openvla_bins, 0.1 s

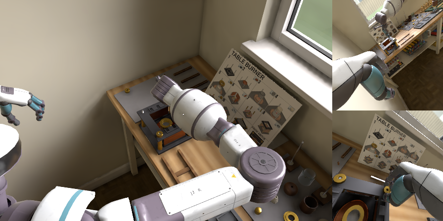R 100 34 1261, -1 65 76, 96 -20 19, 17, tips 19 39 152, 33 79 154, 8 75 153. L -519 30 1105, 1 66 75, -93 28 -23, 58, tips 21 -19 153, 30 -97 154, 6 -97 155. Base. Camera 1100, 0 -66 -75

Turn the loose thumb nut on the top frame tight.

128 128 128 128 138 139 37 128 127 128 128 129 128 128 129 128 128 128 128 128 128 128 124 128 128 128 128 128 128 128 128 128 128 128 128
